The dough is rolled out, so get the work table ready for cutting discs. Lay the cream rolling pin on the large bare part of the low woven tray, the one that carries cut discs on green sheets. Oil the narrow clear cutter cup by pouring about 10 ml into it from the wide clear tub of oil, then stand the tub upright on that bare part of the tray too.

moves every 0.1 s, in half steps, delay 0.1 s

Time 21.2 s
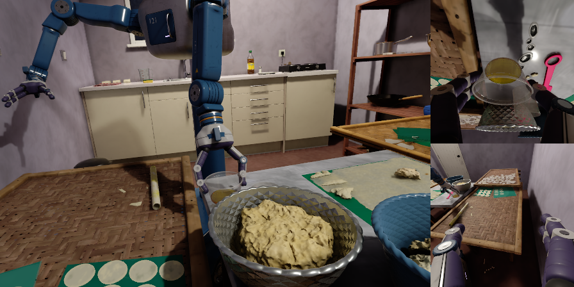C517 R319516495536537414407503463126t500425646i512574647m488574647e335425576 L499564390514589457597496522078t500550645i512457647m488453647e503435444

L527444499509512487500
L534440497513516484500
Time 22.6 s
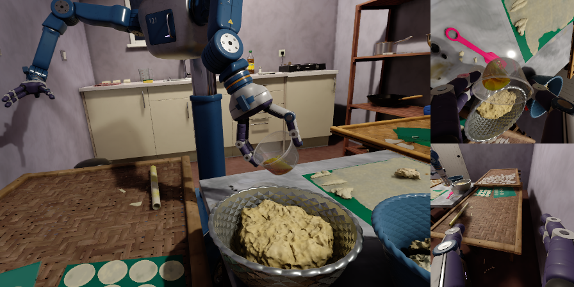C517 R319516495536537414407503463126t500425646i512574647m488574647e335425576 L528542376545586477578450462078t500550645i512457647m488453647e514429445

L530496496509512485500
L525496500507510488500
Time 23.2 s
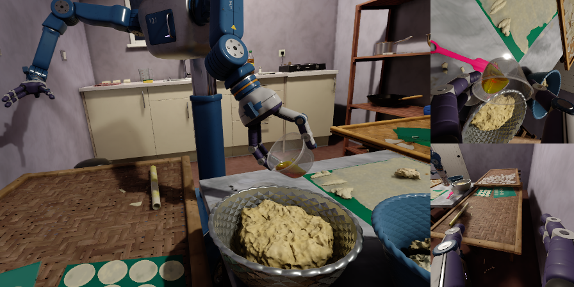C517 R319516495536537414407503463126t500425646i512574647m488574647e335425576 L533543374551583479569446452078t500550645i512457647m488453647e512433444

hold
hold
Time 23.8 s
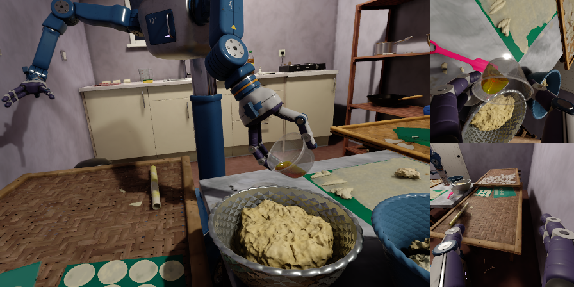C517 R319516495536537414407503463126t500425646i512574647m488574647e335425576 L533543374551583479569446452078t500550645i512457647m488453647e512433444

hold
L502492510502500491500
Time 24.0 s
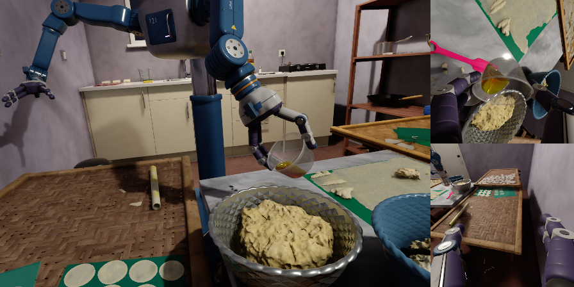C517 R319516495536537414407503463126t500425646i512574647m488574647e335425576 L533543374551583479569446452078t500550645i512457647m488453647e512433444

L500490508504500483500
L498490509505498480500
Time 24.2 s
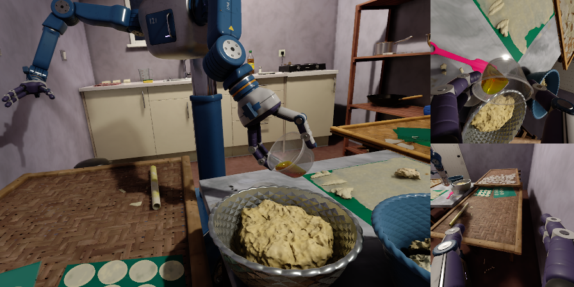C517 R319516495536537414407503463126t500425646i512574647m488574647e335425576 L533542374556581480565443451078t500550645i512457647m488453647e509435444

L496492507505498480500
L500492508504498483500
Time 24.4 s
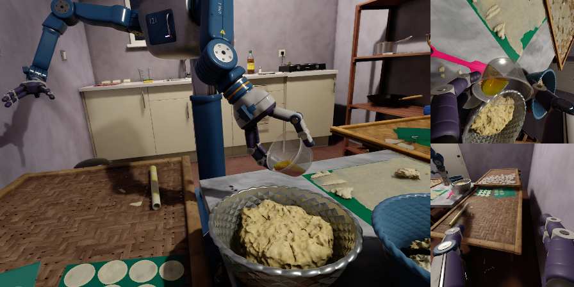C517 R319516495536537414407503463126t500425646i512574647m488574647e335425576 L531542374561577482561439450078t500550645i512457647m488453647e505438444

L502492510502500485500
L504492509503500487500
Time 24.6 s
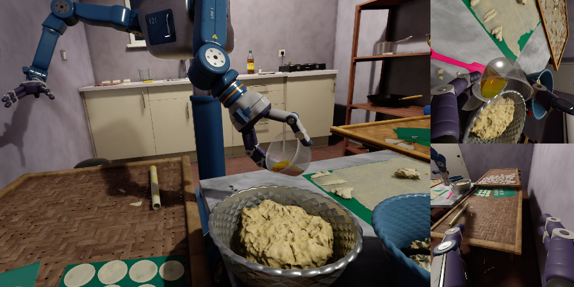C517 R319516495536537414407503463126t500425646i512574647m488574647e335425576 L531542374565574483558437449078t500550645i512457647m488453647e502440444

L504492507503500487500
L502490508501500489500
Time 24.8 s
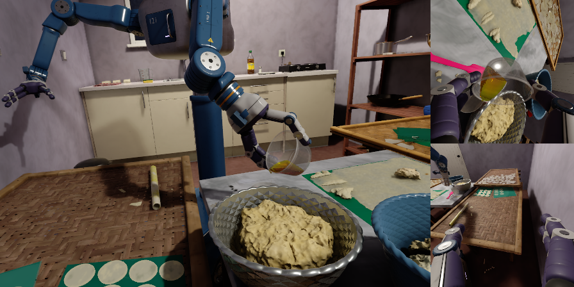C517 R319516495536537414407503463126t500425646i512574647m488574647e335425576 L531542374569571484555435448078t500550645i512457647m488453647e500442444

L502490510501498489500
L504492509500498492500
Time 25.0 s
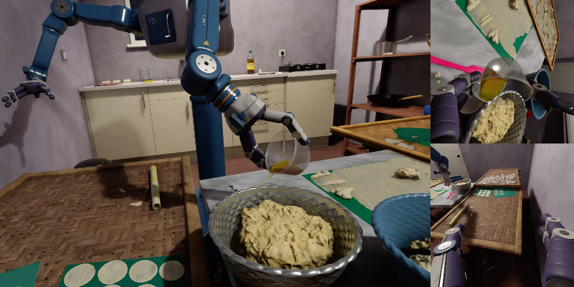C517 R319516495536537414407503463126t500425646i512574647m488574647e335425576 L530542374571569485553433448078t500550645i512457647m488453647e498444444

L505492511500500494500
hold
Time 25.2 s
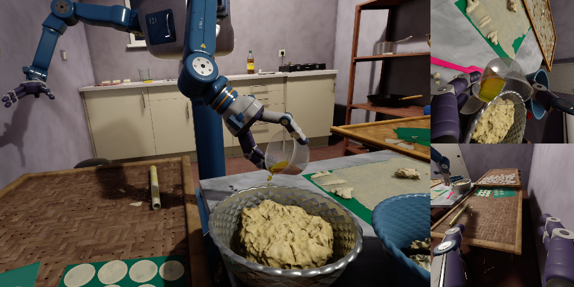C517 R319516495536537414407503463126t500425646i512574647m488574647e335425576 L530542374572567485552433447078t500550645i512457647m488453647e498445444

hold
hold
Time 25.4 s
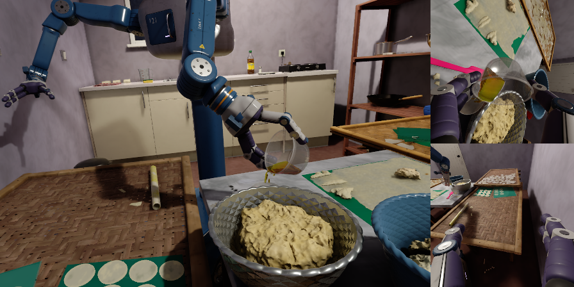C517 R319516495536537414407503463126t500425646i512574647m488574647e335425576 L530542374573567485552433447078t500550645i512457647m488453647e497445444

hold
hold
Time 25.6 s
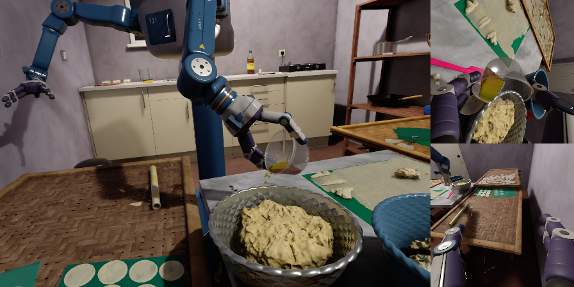C517 R319516495536537414407503463126t500425646i512574647m488574647e335425576 L530542374573567485552433447078t500550645i512457647m488453647e497445444

hold
hold
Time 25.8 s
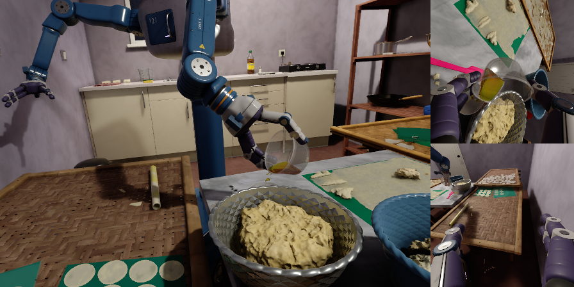C517 R319516495536537414407503463126t500425646i512574647m488574647e335425576 L530542374573567485552433447078t500550645i512457647m488453647e497445444

hold
hold
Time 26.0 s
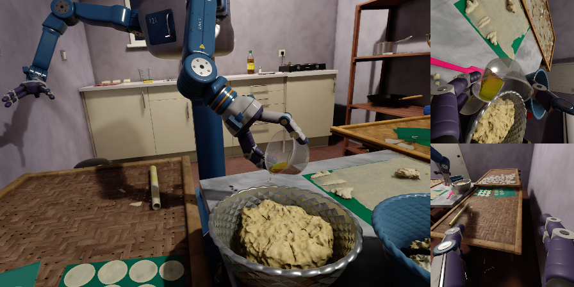C517 R319516495536537414407503463126t500425646i512574647m488574647e335425576 L530542374573567485552433447078t500550645i512457647m488453647e497445444

hold
hold
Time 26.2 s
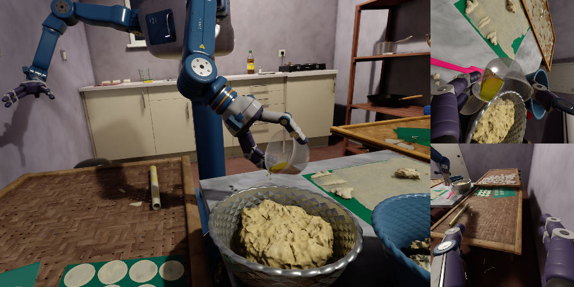C517 R319516495536537414407503463126t500425646i512574647m488574647e335425576 L530542374573567485552433447078t500550645i512457647m488453647e497445444

hold
hold
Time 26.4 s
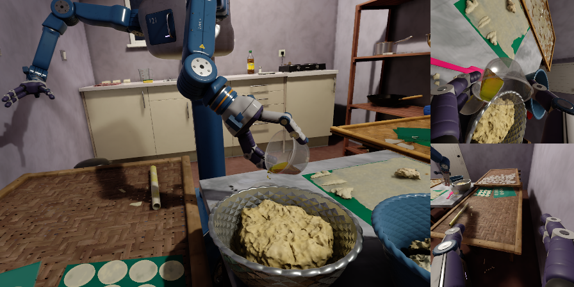C517 R319516495536537414407503463126t500425646i512574647m488574647e335425576 L530542374573567485552433447078t500550645i512457647m488453647e497445444

hold
hold
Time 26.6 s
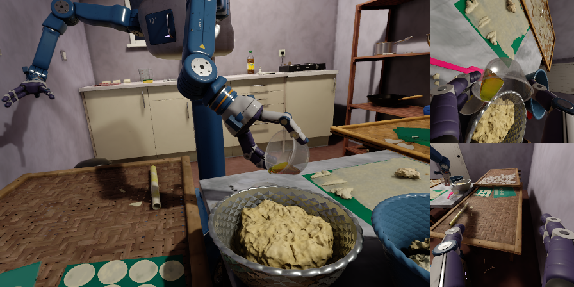C517 R319516495536537414407503463126t500425646i512574647m488574647e335425576 L530542374573567485552433447078t500550645i512457647m488453647e497445444

hold
hold
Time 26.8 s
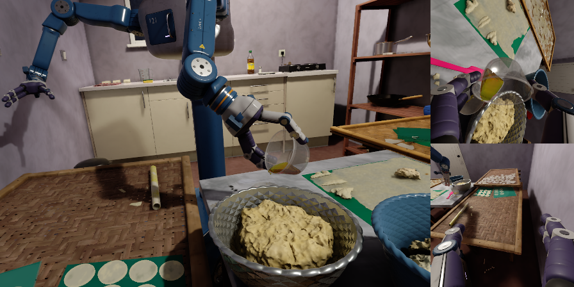C517 R319516495536537414407503463126t500425646i512574647m488574647e335425576 L530542374573567485552433447078t500550645i512457647m488453647e497445444

hold
L511492510497500503500
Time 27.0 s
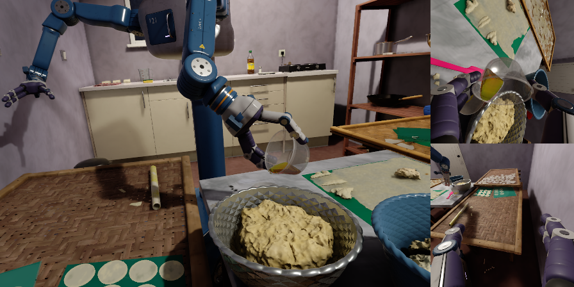C517 R319516495536537414407503463126t500425646i512574647m488574647e335425576 L530542374573567485552433447078t500550645i512457647m488453647e497445444

L513492509495500512500
L515492509494500518500
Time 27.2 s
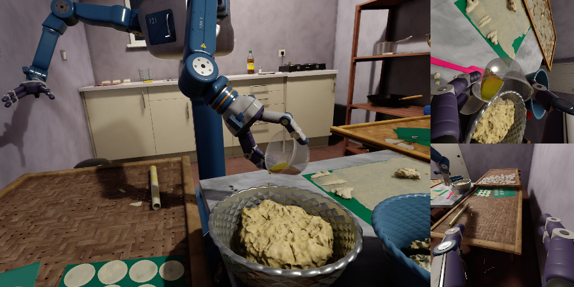C517 R319516495536537414407503463126t500425646i512574647m488574647e335425576 L530542374569570484554434448078t500550645i512457647m488453647e499443444

L517492510493498522500
L514486513491498529500
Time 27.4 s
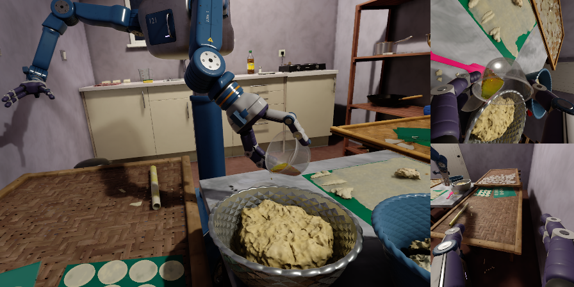C517 R319516495536537414407503463126t500425646i512574647m488574647e335425576 L531542374563576482560438450078t500550645i512457647m488453647e503438444

L502480516491498531500
L465476523490496527500
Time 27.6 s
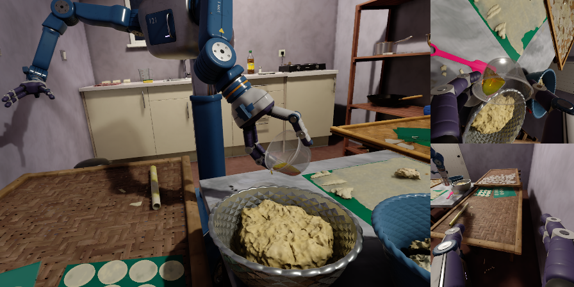C517 R319516495536537414407503463126t500425646i512574647m488574647e335425576 L531541375553582480568444452078t500550645i512457647m488453647e510432444

L427478529489492521500
L407494532490488519500
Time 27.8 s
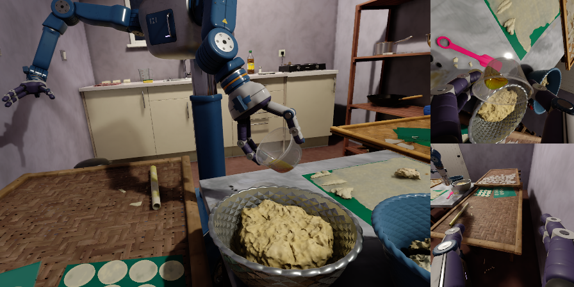C517 R319516495536537414407503463126t500425646i512574647m488574647e335425576 L522539377546586478574449456078t500550645i512457647m488453647e509426445

L403512531490488519500
L403520531490490519500
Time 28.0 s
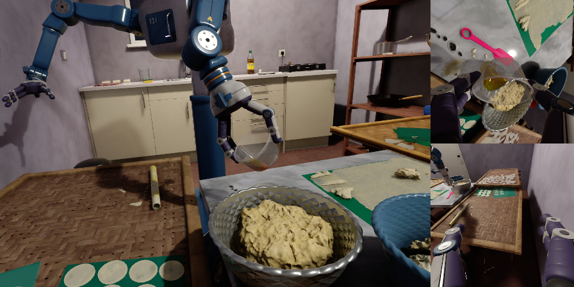C517 R319516495536537414407503463126t500425646i512574647m488574647e335425576 L510541379541588476579453461078t500550645i512457647m488453647e504425445

L403524533491490521500
L405522532491490521500
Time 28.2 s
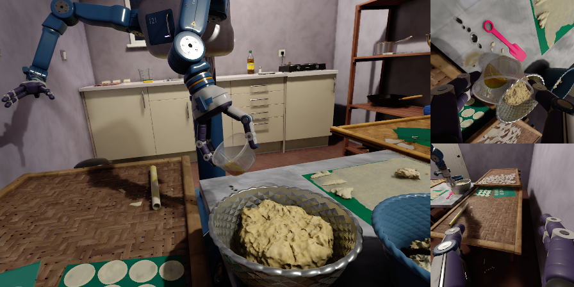C517 R319516495536537414407503463126t500425646i512574647m488574647e335425576 L499544382535590475584458466078t500550645i512457647m488453647e498425446

L401522533491490521500
L403520533490490519500
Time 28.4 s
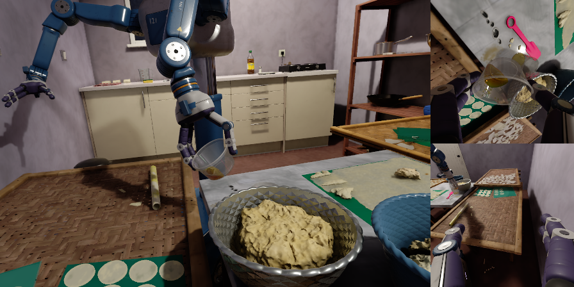C517 R319516495536537414407503463126t500425646i512574647m488574647e335425576 L487546384529592473588463470078t500550645i512457647m488453647e491425447

L401522533490490519500
L401522533490490519500
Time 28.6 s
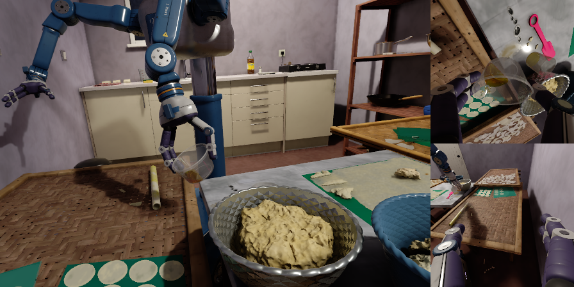C517 R319516495536537414407503463126t500425646i512574647m488574647e335425576 L476549387524593471592468475078t500550645i512457647m488453647e483426448

L405520532490490519500
L409520531490492519500
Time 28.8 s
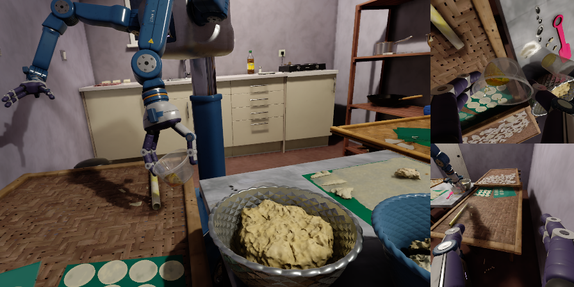C517 R319516495536537414407503463126t500425646i512574647m488574647e335425576 L464552390519593468594474480078t500550645i512457647m488453647e476428451

L415520530490492517500
L419518529492492517500
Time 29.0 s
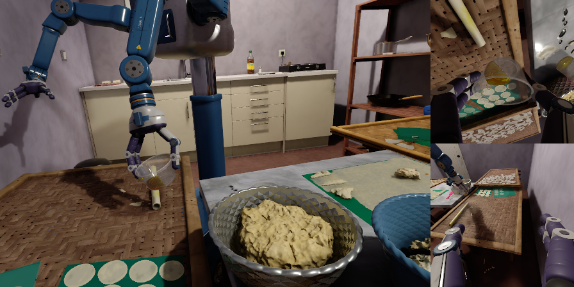C517 R319516495536537414407503463126t500425646i512574647m488574647e335425576 L454555392514593466597480484078t500550645i512457647m488453647e470430453

L423518530491492515500
L431516528491492515500
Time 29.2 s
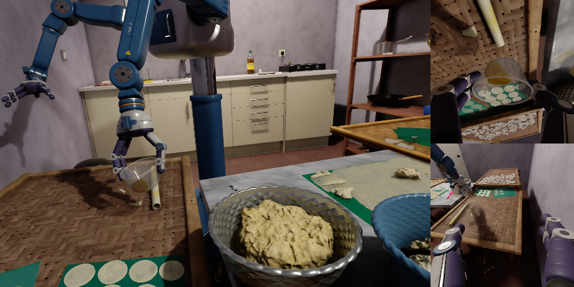C517 R319516495536537414407503463126t500425646i512574647m488574647e335425576 L444557394510593463598485487078t500550645i512457647m488453647e464433456

L439518528491494515500
L444518524491494515500
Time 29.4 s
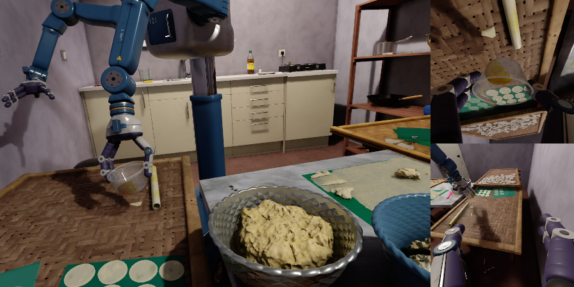C517 R319516495536537414407503463126t500425646i512574647m488574647e335425576 L436559396506592461599490490078t500550645i512457647m488453647e460436458

L450522523493494512500
L458526523494494510500
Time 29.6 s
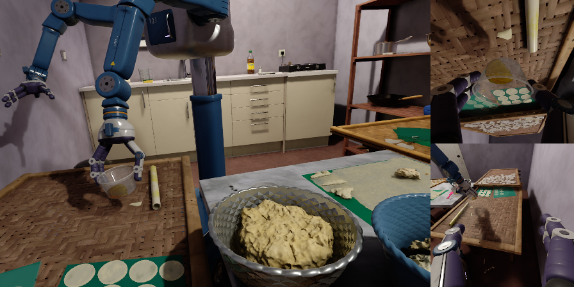C517 R319516495536537414407503463126t500425646i512574647m488574647e335425576 L429562398503591459600494493078t500550645i512457647m488453647e457439460

L467528523494496510500
L476530520496496507500
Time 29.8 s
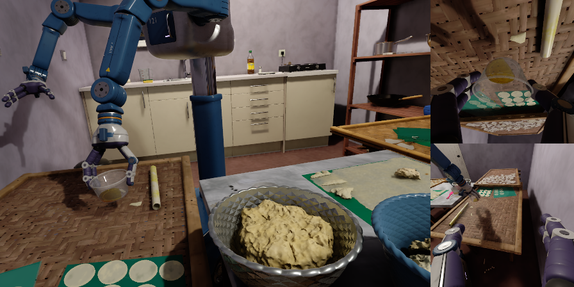C517 R319516495536537414407503463126t500425646i512574647m488574647e335425576 L424566399500591458600497495078t500550645i512457647m488453647e455444462

L487528516495496505500
L496528516495498505500
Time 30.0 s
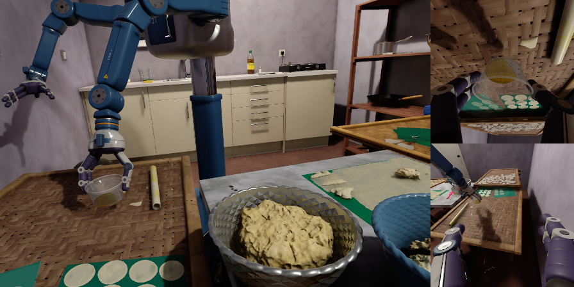C517 R319516495536537414407503463126t500425646i512574647m488574647e335425576 L421570400499590457600499496078t500550645i512457647m488453647e454449463

L500524515
L503520514497500503500
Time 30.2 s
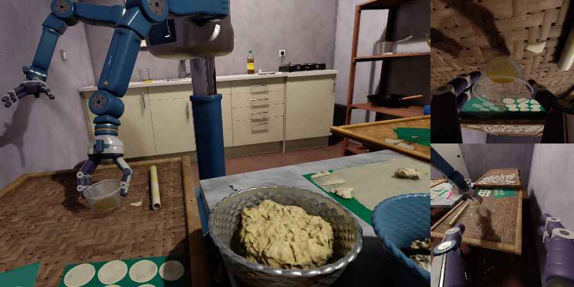C517 R319516495536537414407503463126t500425646i512574647m488574647e335425576 L420573400498590456600500496078t500550645i512457647m488453647e454453464

L506514515
L508510515
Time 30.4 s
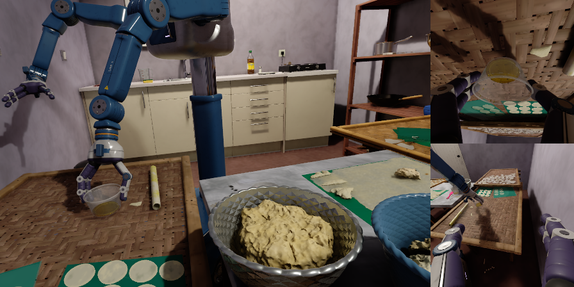C517 R319516495536537414407503463126t500425646i512574647m488574647e335425576 L419576400497590456600501497078t500550645i512457647m488453647e454456464

L508504515
L509496512
